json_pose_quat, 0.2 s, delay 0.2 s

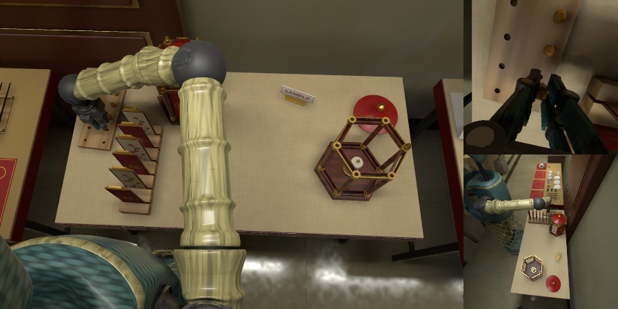R 604 312 88, 1 1 -100, 6 -100 -1, 13. Base. Camera 156 -255 1252, 33 8 -94, 19 -98 -1
{"arm": {"position": [0.604, 0.312, 0.088], "rotation": [0.004, -0.999, -0.031, -0.006], "gripper": 0.013}, "base": [0.000, 0.000, 0.000]}

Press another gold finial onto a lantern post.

{"arm": {"position": [0.598, 0.291, 0.202], "rotation": [0.002, -0.999, -0.031, -0.003], "gripper": 0.000}}
